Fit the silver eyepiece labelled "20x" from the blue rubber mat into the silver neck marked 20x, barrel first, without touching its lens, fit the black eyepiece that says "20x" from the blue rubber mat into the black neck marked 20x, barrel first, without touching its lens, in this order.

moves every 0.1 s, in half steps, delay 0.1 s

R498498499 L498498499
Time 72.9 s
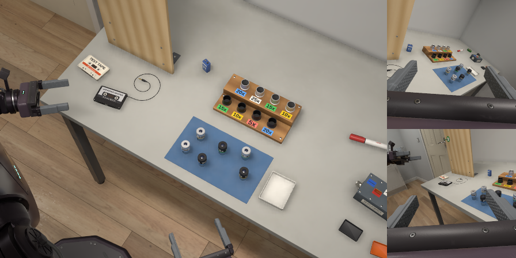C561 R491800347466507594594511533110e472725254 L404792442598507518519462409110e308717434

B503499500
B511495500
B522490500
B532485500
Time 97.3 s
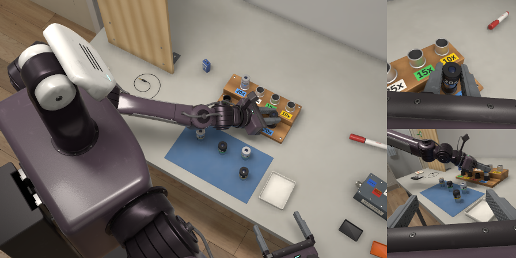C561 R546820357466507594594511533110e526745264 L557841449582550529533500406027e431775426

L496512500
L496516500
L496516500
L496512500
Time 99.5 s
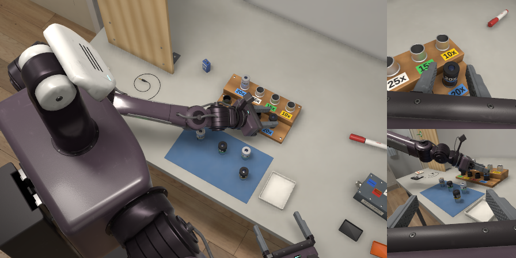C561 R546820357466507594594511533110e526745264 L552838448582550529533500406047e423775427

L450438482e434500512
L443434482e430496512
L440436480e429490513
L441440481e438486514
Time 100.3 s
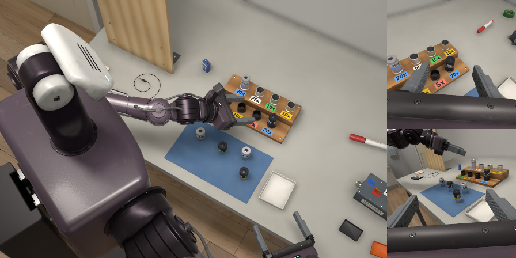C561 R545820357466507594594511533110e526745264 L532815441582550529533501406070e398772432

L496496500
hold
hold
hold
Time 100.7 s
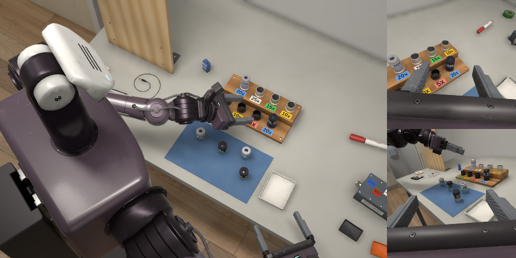C561 R546820357466507594594511533110e526745264 L531815440582549529533500406070e398772432

hold
hold
hold
hold
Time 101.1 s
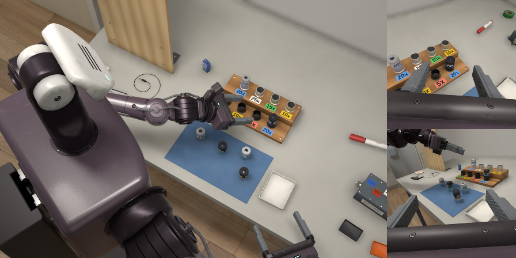C561 R546820357466507594594511533110e526745264 L531815440582549529533500406070e398772432

done
